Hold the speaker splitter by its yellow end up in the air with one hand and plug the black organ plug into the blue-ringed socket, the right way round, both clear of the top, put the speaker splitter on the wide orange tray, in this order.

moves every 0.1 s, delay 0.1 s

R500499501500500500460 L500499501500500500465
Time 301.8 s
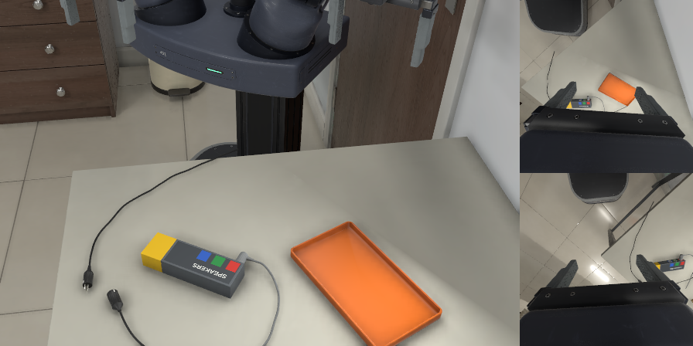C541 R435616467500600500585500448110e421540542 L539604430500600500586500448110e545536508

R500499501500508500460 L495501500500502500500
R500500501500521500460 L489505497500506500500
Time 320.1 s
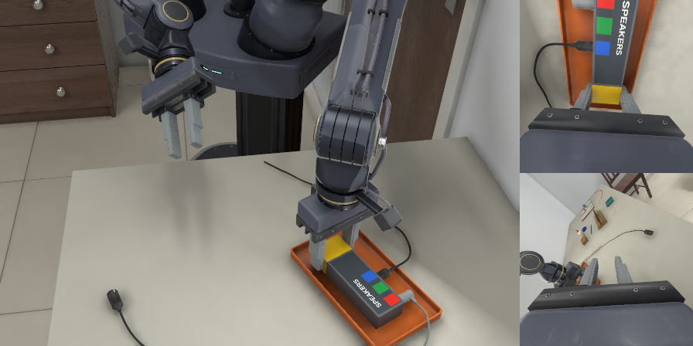C541 R472637416517538409420559509030e407575510 L527674397500600500416501446047e547571459

hold
hold
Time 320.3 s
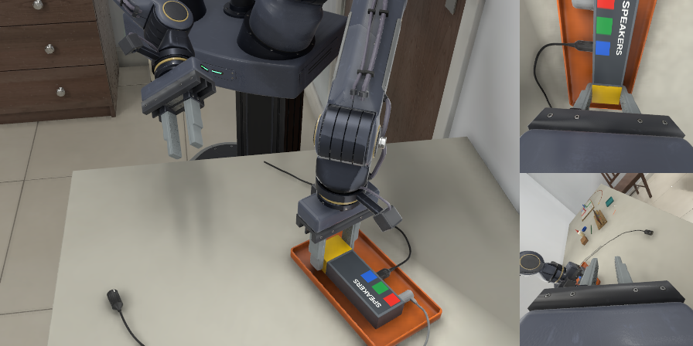C541 R472637416517538409420559509030e407575510 L527674397500600500415500447047e547571459

L499499502
hold
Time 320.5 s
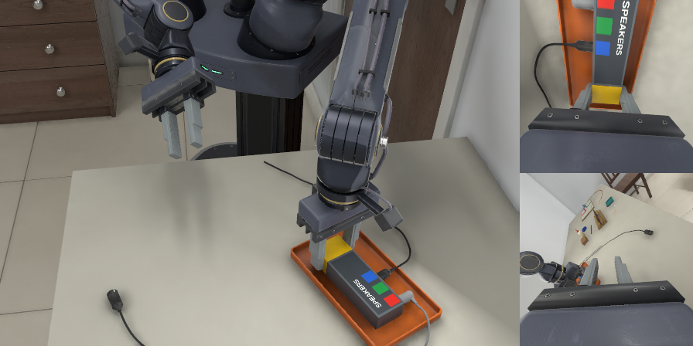C541 R472637416517538409420559509030e407575510 L527674397500600500415500447052e547571459

hold
L500498501
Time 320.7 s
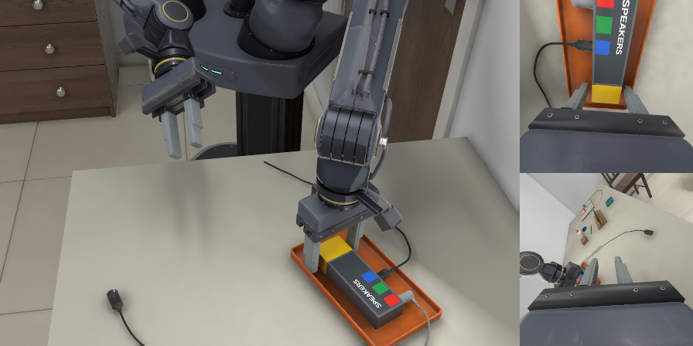C541 R472637416517538409420559509030e407575510 L527674397499600501415500447066e547571459

L500492501
L500484501
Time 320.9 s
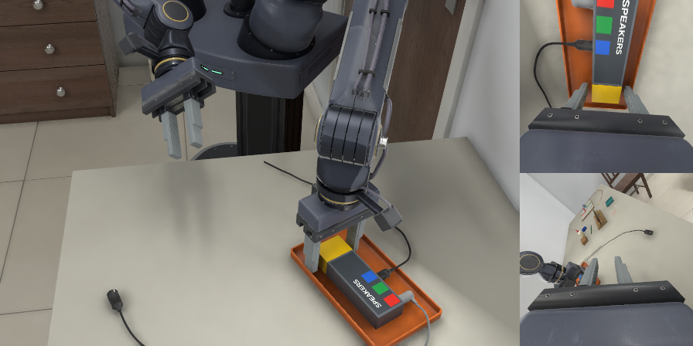C541 R472637416517538409420559509030e407575510 L527673397499600501415500447066e547571459

L500473501
L500465501
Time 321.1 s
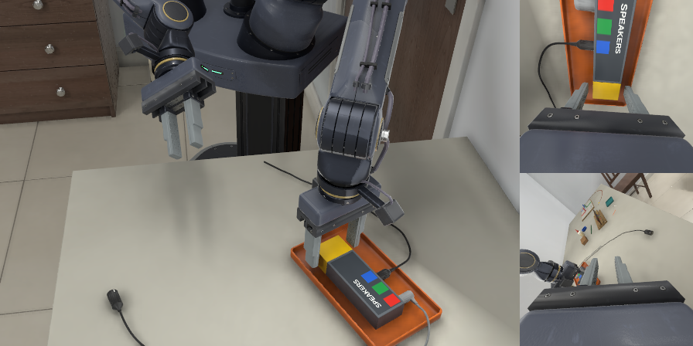C541 R472637416517538409420559509030e407575510 L527670397499600501415500447066e547570460

L500460501
L499458501
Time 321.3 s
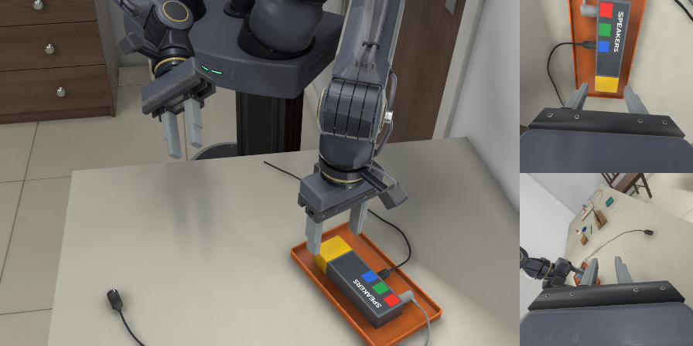C541 R472637416517538409420559509030e407575510 L527662397499600500415500447066e547567463

L499464501
L500476501
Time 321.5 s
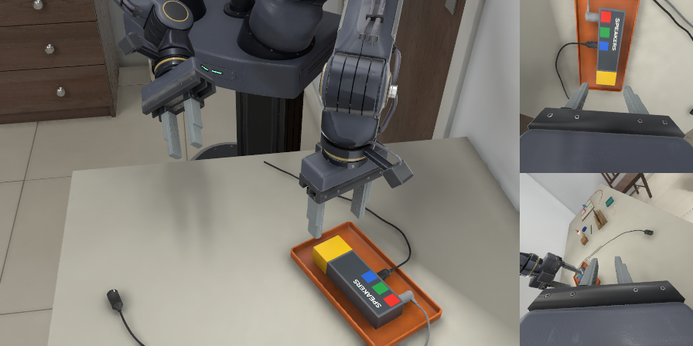C541 R472637416517538409420559509030e407575510 L527653397499600500415500447066e547563465

L500487501
hold
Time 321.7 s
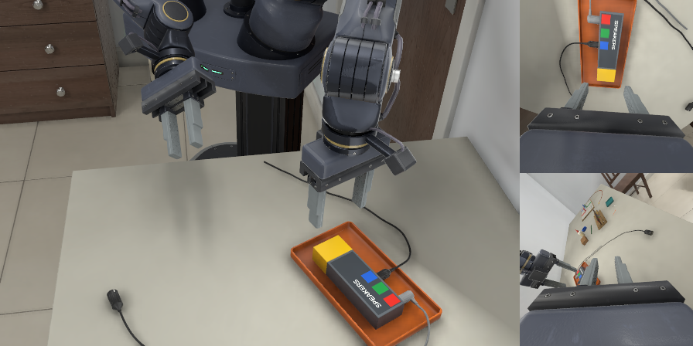C541 R472637416517538409420559509030e407575510 L527649397499600500415500447066e547561467

hold
hold
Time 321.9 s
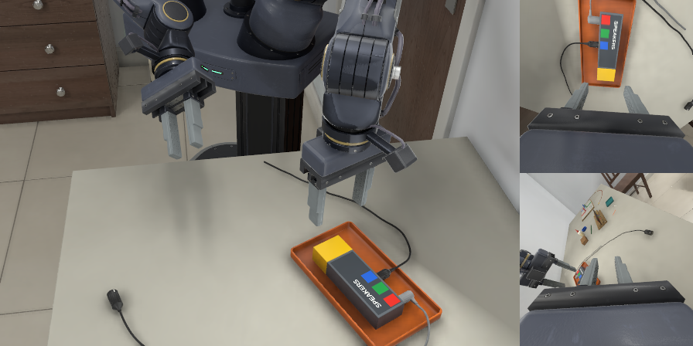C541 R472637416517538409420559509030e407575510 L527649397499600500415500447066e547561467

hold
hold
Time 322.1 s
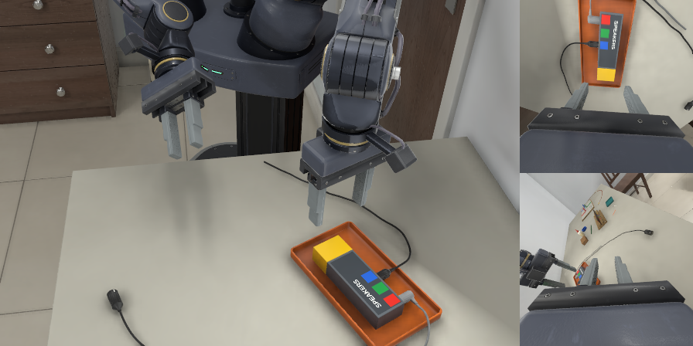C541 R472637416517538409420559509030e407575510 L527649397499600501415500447066e547561467

hold
hold
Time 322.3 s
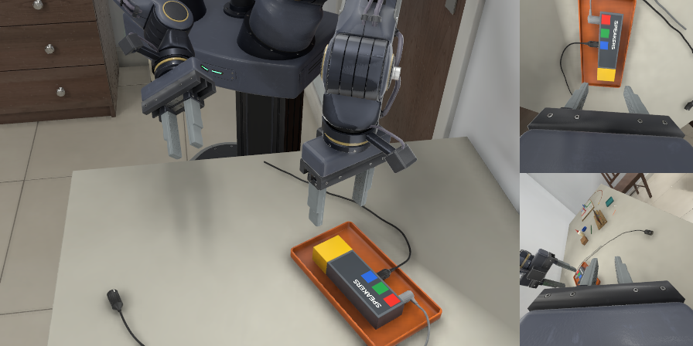C541 R472637416517538409420559509030e407575510 L527649397499600501415500447066e547561467

hold
hold
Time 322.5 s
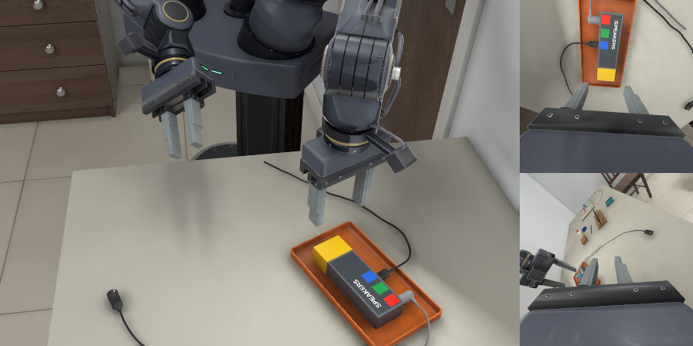C541 R472637416517538409420559509030e407575510 L527649397499600501415500447066e547561467

done
